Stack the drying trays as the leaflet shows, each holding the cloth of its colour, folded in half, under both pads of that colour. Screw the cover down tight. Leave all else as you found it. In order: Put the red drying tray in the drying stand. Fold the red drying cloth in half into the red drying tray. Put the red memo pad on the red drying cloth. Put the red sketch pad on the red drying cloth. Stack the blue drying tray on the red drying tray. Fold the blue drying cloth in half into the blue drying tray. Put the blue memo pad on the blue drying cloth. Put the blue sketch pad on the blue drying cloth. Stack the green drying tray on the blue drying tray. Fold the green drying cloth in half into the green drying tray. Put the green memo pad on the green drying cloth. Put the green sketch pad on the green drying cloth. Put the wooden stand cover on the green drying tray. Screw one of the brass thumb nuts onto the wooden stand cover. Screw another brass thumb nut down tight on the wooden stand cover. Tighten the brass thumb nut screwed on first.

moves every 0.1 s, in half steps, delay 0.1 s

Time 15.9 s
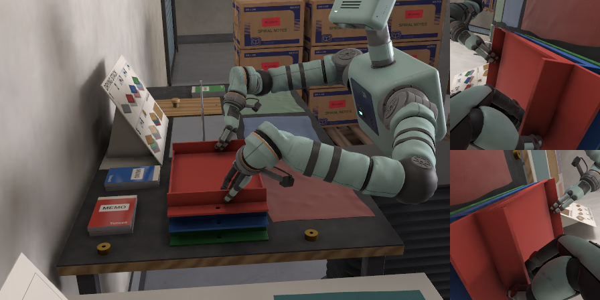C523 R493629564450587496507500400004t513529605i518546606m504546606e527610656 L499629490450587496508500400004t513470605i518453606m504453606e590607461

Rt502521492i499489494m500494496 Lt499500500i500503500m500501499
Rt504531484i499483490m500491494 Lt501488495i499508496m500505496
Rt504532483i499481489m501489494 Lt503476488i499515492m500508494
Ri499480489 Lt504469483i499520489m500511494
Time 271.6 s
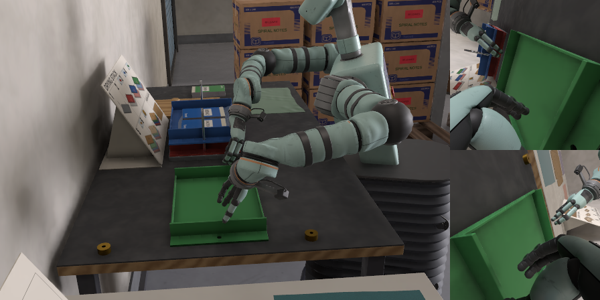C523 R497639564455589497507500400037t513515604i518564605m503564605e530593659 L497638489455589497507500400063t513499605i518425607m504421605e585586487

R499506503 L504506502t500496500i500499499m500505500
R497506502t500502500i500498500m500499500 L502506503t500495500i500504500m500505500
R497506502t500507499i500495499m500498499 L502506503m500505500
R498508501t500501500i500499500m500499500 L504506502t500496500i500505500m500505500
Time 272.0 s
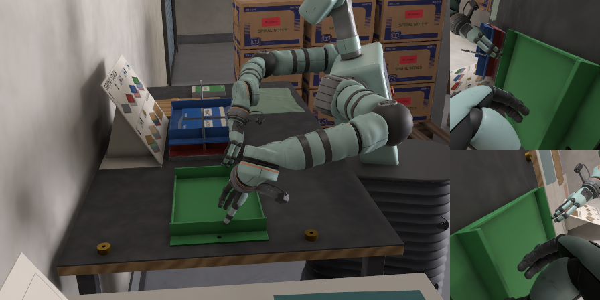C523 R496641564455589497507500400034t513516604i518562605m503563605e530595659 L497640490455589497507500400053t513493605i518427605m504427605e585587487

R498508501t500504500i500497500m500498500 L504506502t500496500i500505500m500505500
R498506501t500499500i500500501m500500501 L504506502t500496500i500505500m500505500
R498506501t500501500i500499500m500499500 L504506502t500496500i500505500m500505500
R497506502t500499500i500501500m500499500 L503508501t500496500i500504500
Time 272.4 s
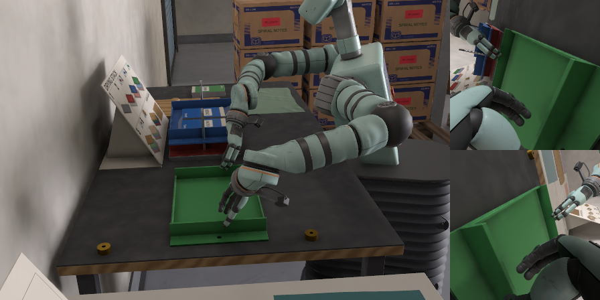C523 R495643564455589497508500400030t513519604i518560606m504562605e530596658 L497642490455589497507500400043t513489605i518433605m504434605e585587487

R497506502t500501500i500498499 L503508501t500496500i500505500m500504500
R498508501t500505499i500495499m500498499 L504506502t500496500
R498508501t500501500i500499500m500499500 L504506502t500496500i500505500m500505500
R498506501t500505500i500497500m500498500 L504508502t500496500i500503500
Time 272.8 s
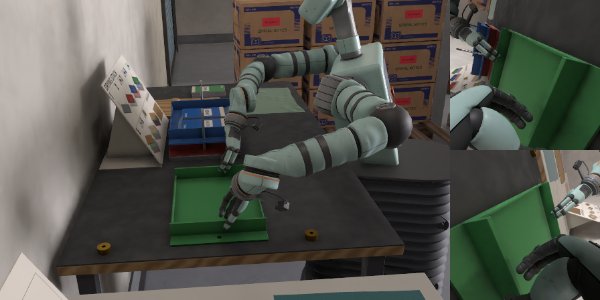C523 R494646564455589497507500400025t513521604i518557605m504560605e530598658 L498645490455589497507500400033t513484605i518439605m504438605e585588487

R498506501t500500501i500501501m500498501 L503506501t500495499i500504499m500501500
R498506501t500502500i500498500m500499500 L503506501t500498500i500502500m500502500
R498506501t500498500i500501500m500499500 L504506502t500495499i500504499
R498504501 L504504502t501487497i500509498m500505499
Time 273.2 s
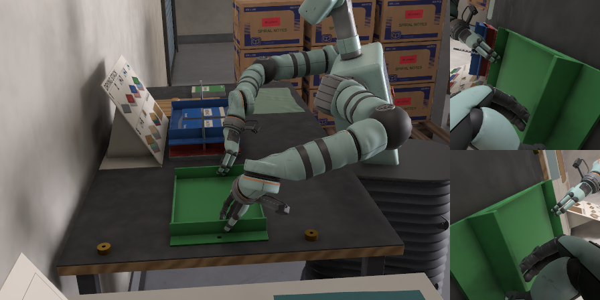C523 R493648564455589497508500400022t513523604i518556605m504558605e530600657 L498648490455589497507500400026t513480604i518443605m504441605e584589487

Lt500498500i500501500m500501500
L503498501t500503501i500496501
hold
hold
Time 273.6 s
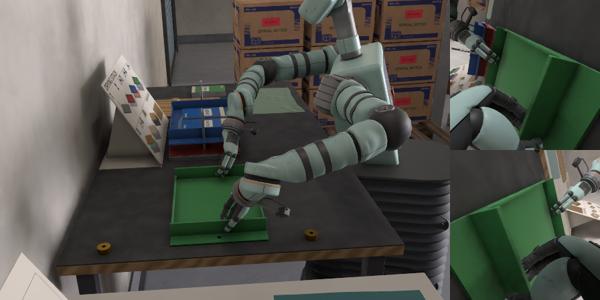C523 R492648564455589497508500400025t513521604i518558605m504558605e530600657 L498648490455589497507500400021t513477604i518444605m504443605e584589487

Lt500501500i500500501
Rt500504500i500495500m500495500 Lt500496500i500505500m500504500
Lt500498500i500501500m499500500
Rt500504500 Lt501490498i500506498m500503499
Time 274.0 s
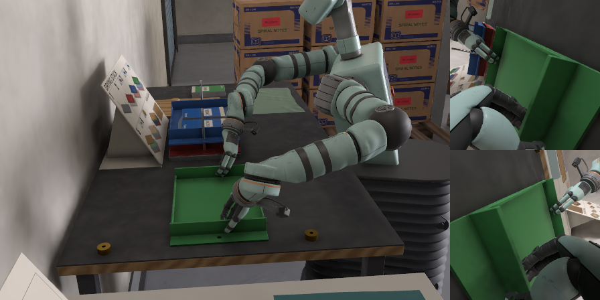C523 R492648564455589497507500400019t513523604i518554605m504554605e530600657 L498648490455589497507500400018t513476604i518445606m504445605e584589487

Rt500503499 Lt500499500i500502500m500502500
Rt501510497i500494498m500497498 Lt500495499i500505499m500502500
Rt499500500i500499500m500499500 Lt501488496i499509497m500504499
Rt500504499i500496499m500498499 Lt499500500i500501500m500501500
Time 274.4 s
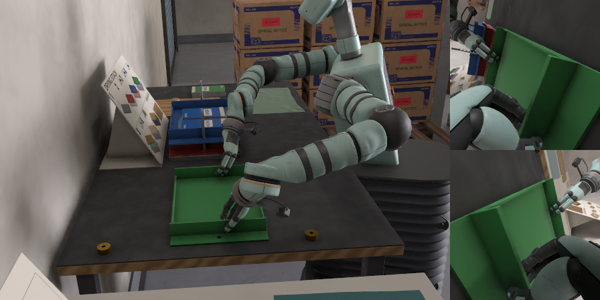C523 R492648564455589497507500400010t513528603i518550604m504552604e530600657 L498648490455589497507500400007t514469603i517451604m503447605e584589487

R503498501t501509497i500494498m500497499 Lt500495498i500503499m500502499
Rt502518493i499488495m500494497 Lt501485494i500510496m500505498
Rt503525488i499485493m500492496 Lt503474487i499517492m500509496
Rt503524488m500493497 Li499514493
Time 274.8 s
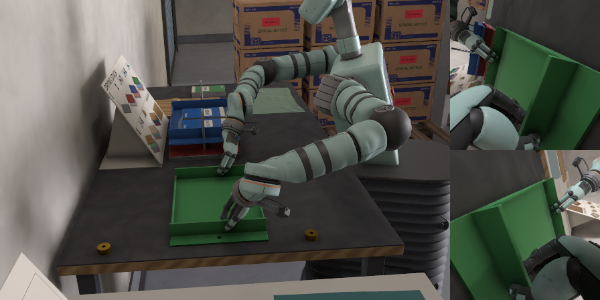C523 R492649564455589497507500400001t513532602i518545603m504546602e530600657 L498648490455589496508500400001t513467602i519454603m503453602e584589487

Rt503524488i499486493 Li498515493
Rt503525488i498485493m500494499 Lt503475487m501505499
Li500516493
Rt503525487
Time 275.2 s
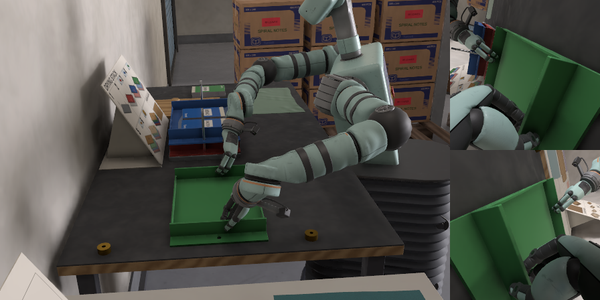C523 R492648564454589497507500400000t514532603i519545603m503545603e530600657 L498648490455589496508500400000t512467603i515454603m504453603e584589487

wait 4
R503496501 L502494503
R503494501 L502492503
R504490500 L502488503
R506486501 L502484503
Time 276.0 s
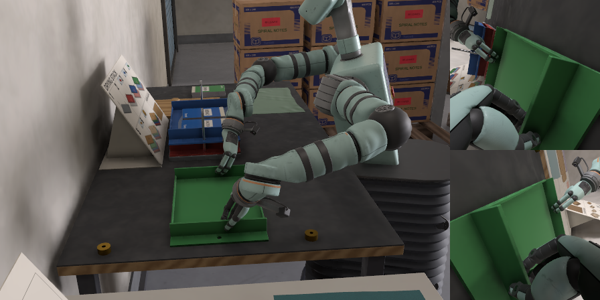C523 R492648564455589497507500400000t514532603i519545603m503545603e530600657 L498648490455589497508500400000t513467603i517454604m504453603e584589487

R506482501 L502482503
R504480500m501494497 L502480503
R504480500 L502480503
R504480500 L502480503m500506497
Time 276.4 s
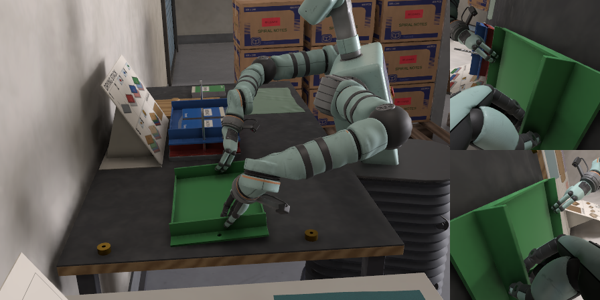C523 R492645564455589497507500400000t514532603i519545603m503545603e530598658 L498645490455589497507500400001t513467603i517454604m504453604e585588487

R504482500 L503482505
R506484501 L503484505
R506486501 L502486503
R504490500 L502488503
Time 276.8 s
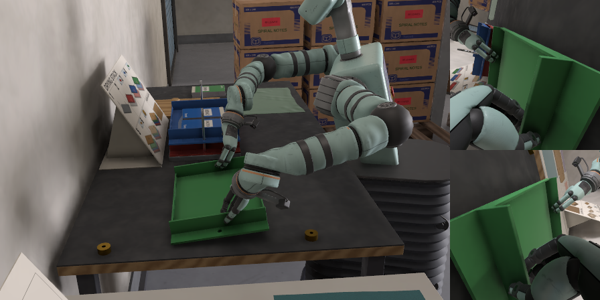C523 R492643564455589497507500400000t514532603i519545603m504545603e530597658 L498643490455589497507500400000t513467603i517454604m504453604e585587487

hold
R504494500
hold
hold
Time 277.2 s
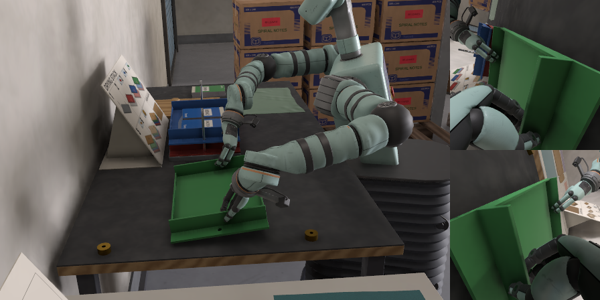C523 R492643564455589497507500400000t514532603i519545603m504545604e530597658 L498642490455589497507500400000t513467603i517454604m504453604e585587487

R504490502m500493496 L502490506
R503484505 L501484509
R501476509 L499474513
R500468514 L499466517
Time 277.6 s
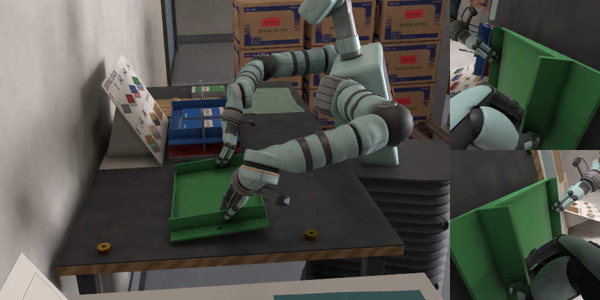C523 R492641565455589497507500400000t514532603i519544603m503545603e530595659 L497641491455589497508500400000t513467603i517455604m504453604e585586488

R497460518500500500500 L497462521
R496456519 L495458522
R497456521 L495456522
R497456521 L496456524
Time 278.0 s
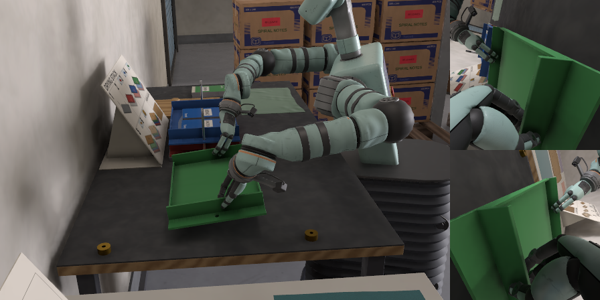C523 R490634568455589497507500400000t514532603i519545603m503545603e529591663 L496633494455589496508500400000t513467603i517454604m504453604e586584488

R495452522 L495454525
R495452522 L495452525501500502500
R496450524 L495450525
R498446523 L496446527
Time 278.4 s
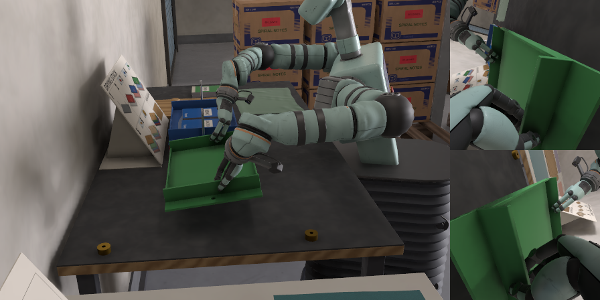C523 R489625573455589497507500400000t514532603i519544603m503545603e529587667 L494624499455589497508500400000t513467603i517454604m504453604e585581488

R497442525499500503500i497485492m501492495 L497444528499500503500
R497440528 L497442528
R497440528 L498440530
R497440528 L496442531499500503500e486496500
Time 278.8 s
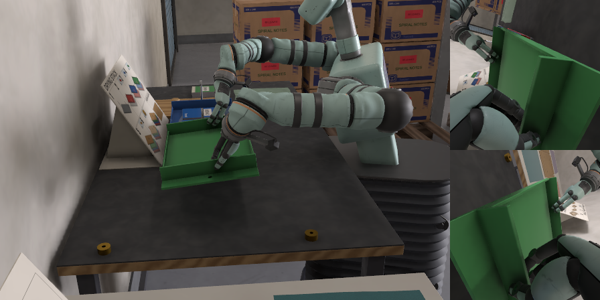C523 R487613579454589496507500400000t514532603i519544603m502545603e530581671 L493613505454589496508500400000t513467603i517454604m504453604e584579489

R497446535499500503500e504472521 L495450537
R496454543 L496458545502500503500
R499468555500500504500 L498468556500500504500
R500480564 L499478565
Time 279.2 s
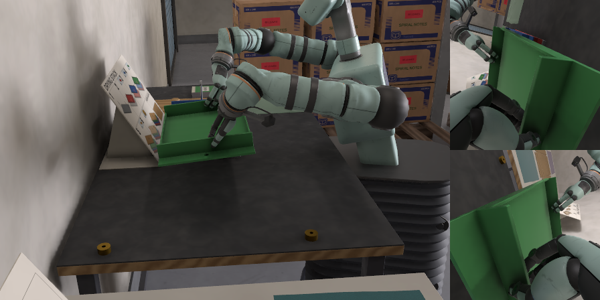C523 R485604587453588496507500400000t514532603i519544603m502545603e531577679 L491603513453588496508500400000t513467603i517455604m504454604e582578489

R500488571499500503500 L501488573500502504500
R498492575500500504500 L499494577502502506500
R499496577500500504500 L499496577502500506500
R501496575500500504500 L500496578500500504500
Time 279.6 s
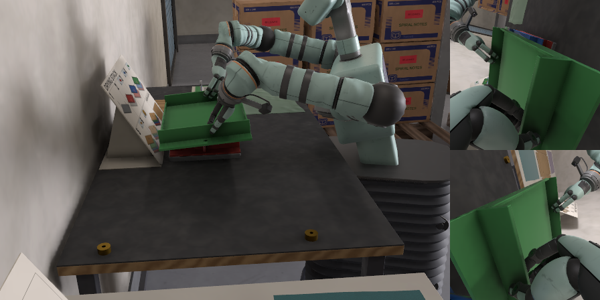C523 R484602603450587496507500400000t514532603i519544603m502545603e533579693 L490602529450587496507500400000t513467603i517455604m504454604e580576489

R501496575500500504500 L500496578500500504500
R499496577499500503500 L500496578500500504500t505475486i499515492m500506496
R499496577499500503500 L500496578
R499494577 L499496577500502504500
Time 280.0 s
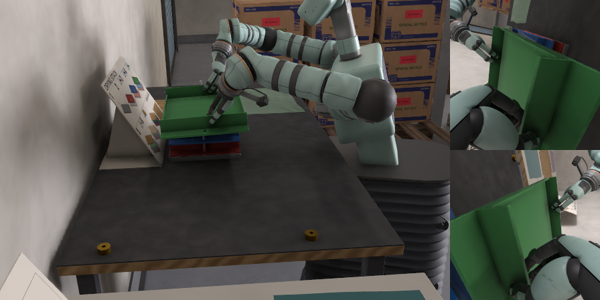C523 R483602619448585496507500400000t514532603i519544603m502545603e537582707 L489602546448585496508500400000t514467603i518455604m504454603e573574489

R501496575501500502500 L499496577
R501496575500500504500 L499496577
R498496575e532508546 L501496575501500502500
R498496575e531506542 L500496578
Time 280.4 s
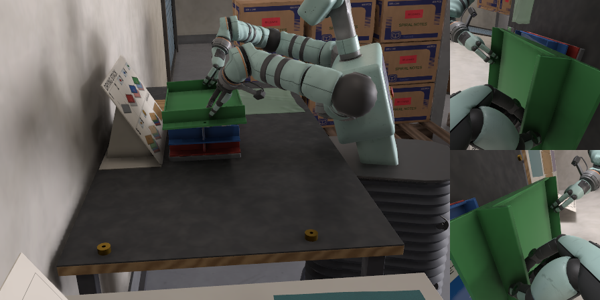C523 R482603636446584496507500400000t514532603i519544603m502545603e544585718 L488603562447584496507500400000t515467603i519455604m504454603e562571491

R499496577 L500494578500500504500
R499498577501500502500 L499496577
R498496575 L498496575
R499496572499500503500t502526487i497485492m502492495 L499496572
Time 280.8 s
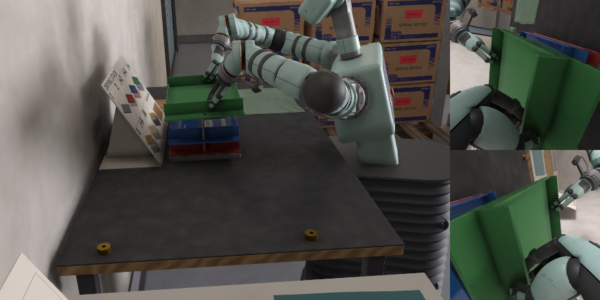C523 R481603653446584496507500400000t514532603i519544603m502545603e551587727 L487603579445584496507500400000t515467603i519455604m504454603e545571495

R500496567 L500496567
R500496559 L501496561e435500536
R501496554m500494496 L499498555e444496538
R501498549 L499498550499500503500
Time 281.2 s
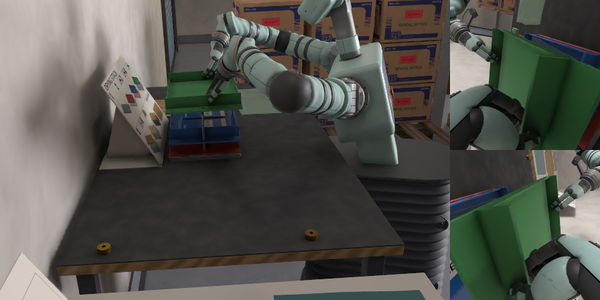C523 R480603667445583496507500400000t514531603i518544603m505545603e556589732 L486603593445584496507500400000t515467603i519455604m504454603e531572503

R500498548 L500498548
R500498545 L500498545
R502500537 L502500537
R503500527 L501502528
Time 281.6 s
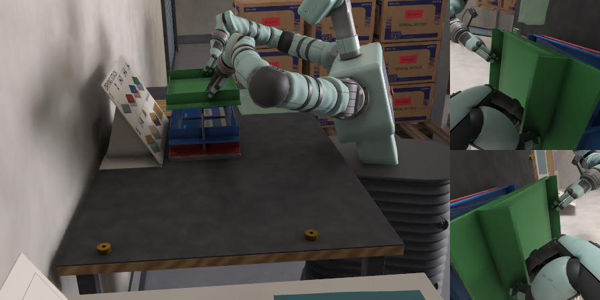C523 R479604678445583496507500400000t514532603i518544603m505545603e560591735 L485604604445583496507500400000t515467603i519455604m504454603e522572511

R502500515 L502502515
R502502506 L502502506
R503500501 L503502501
L503500501
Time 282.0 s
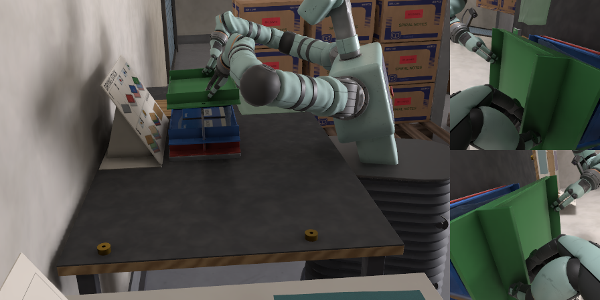C523 R479606681445583496507500400000t514532603i518544603m505545603e560592735 L485605607444583496507500400000t515467603i519455604m504454603e519572513

R504496500 Lt502475487
hold
hold
R503496498501500502500 L503496498501500502500
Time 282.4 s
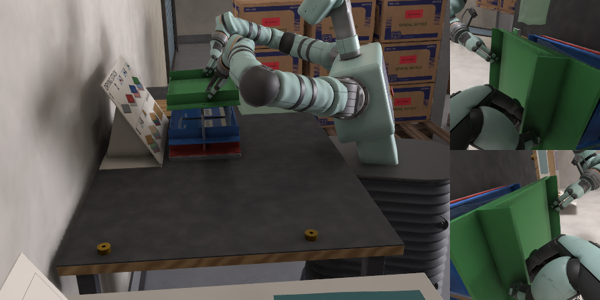C523 R479606681445583496507500400000t514532603i518544603m505545603e560592735 L485605607444583496507500400000t514467603i519455604m504454603e519572513

hold
R503496498499500503500 L502498499501502502500
R504498500 L503500501499502503500
R506500498500502504500 L503500501500500504500
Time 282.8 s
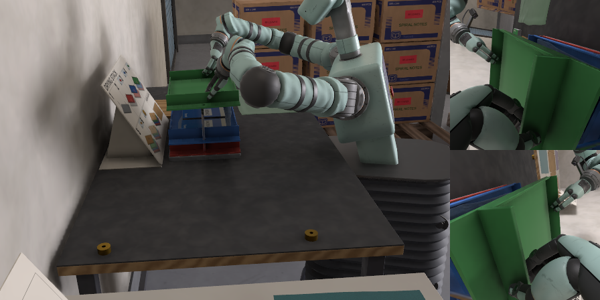C523 R479606681444583496507500400000t514532603i518544603m505545603e561592736 L484606607443582497507500400000t514467603i519454604m504454603e520573513

L502498499500500504500
L502498499
R503496498499500503500
hold
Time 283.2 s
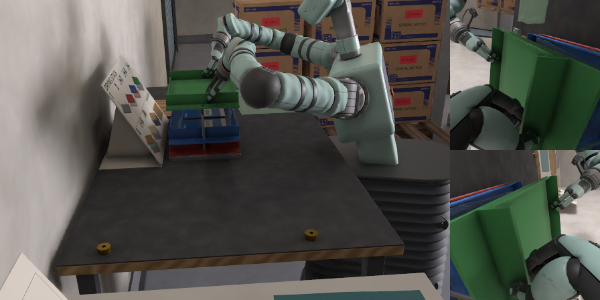C523 R479607681442582497506500400000t514532603i518544603m505545603e562593736 L484607607442581497507501400000t514467603i519454604m504454603e520573512

hold
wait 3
Rt503526486i499486492 L503496501
R504496500 L503498501
R504498500i500486493
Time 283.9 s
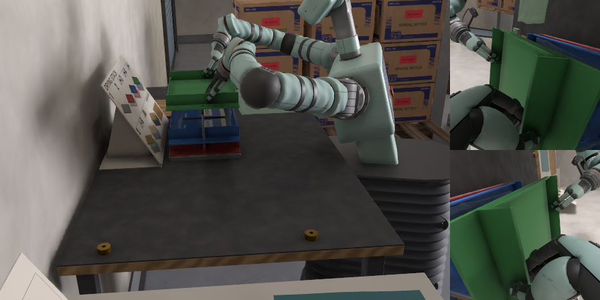C523 R479607681442581497506500400000t513532603i516544603m505545603e562593736 L484607607442581497507501400000t514467603i519454604m504454603e520573512

Ri502488495 L504498502
R502500499 L504500502
R503500498i501487494 L504500500
R503500498i496484491m499493496 L504500500
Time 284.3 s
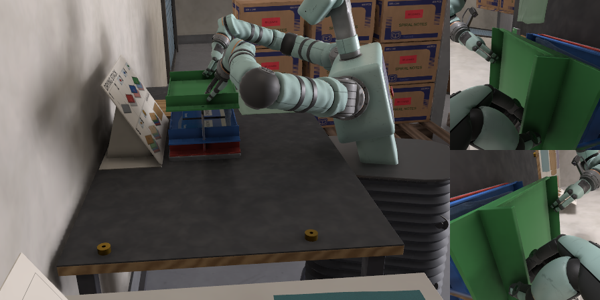C523 R479607681442581497506500400000t515532603i521544604m505545603e562593737 L484608607442581497507501400000t514467603i519455604m504454603e519574512

R504500500 L503500501
R504500500 L503500501
R503500498 L504500500
R503502498i498485492m501492495 L504500500
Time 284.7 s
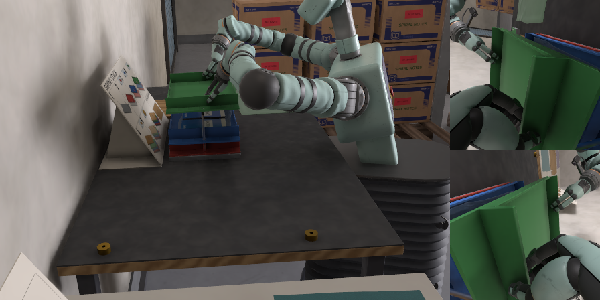C523 R479608681442581497506500400000t514532603i519544603m503545603e562594737 L484609607442581497507501400000t514467603i519455604m504454603e519574512

L503500501
R503500498 L503500501
R503500498i500486493m500493496 L504500500
R503500498 L504500500
